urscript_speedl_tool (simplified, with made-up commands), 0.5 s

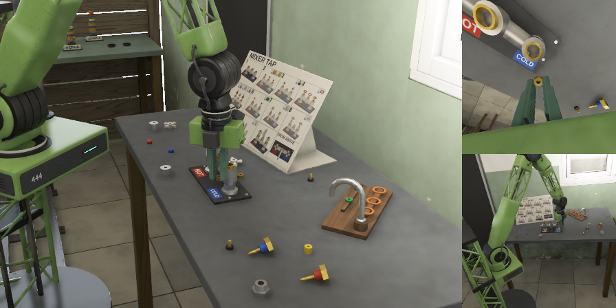R -26 556 1126, 3 100 -2, 94 -3 -34, 14. Base. Camera 616, 0 40 92, 100 0 0

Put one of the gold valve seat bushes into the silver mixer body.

speedl(in_tool([0.080, 0.008, -0.069, -0.10, -0.04, 0.56]), a=5)
rq_move(233)
set_base([0.000, 0.000, 0.000])
